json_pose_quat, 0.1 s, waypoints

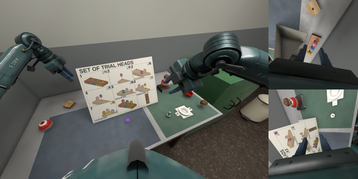R 426 -147 220, 44 22 -87, -79 -36 -49, 42. L 548 383 182, 17 -32 -93, 89 47 0, 42. Base. Camera 113 2 473, 75 2 -66, 2 -100 0
{"right": {"position": [0.426, -0.147, 0.220], "rotation": [0.219, -0.814, 0.522, -0.133], "gripper": 0.042}, "left": {"position": [0.548, 0.383, 0.182], "rotation": [0.159, 0.508, 0.841, -0.095], "gripper": 0.042}, "base": [0.000, 0.000, 0.000]}

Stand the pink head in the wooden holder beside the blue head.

{"done": true}
